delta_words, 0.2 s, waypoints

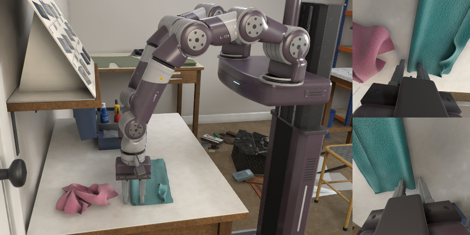R -136 559 1081, 0 100 0, -99 0 -12, 35. L -104 559 840, 0 100 0, 99 0 13, 35. Base. Camera 574, 1 35 94, 100 -3 0

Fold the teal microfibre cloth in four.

R down 2 tipaway 0 close 10 L down 1 near 1 tipaway 0 close 10 B500500500
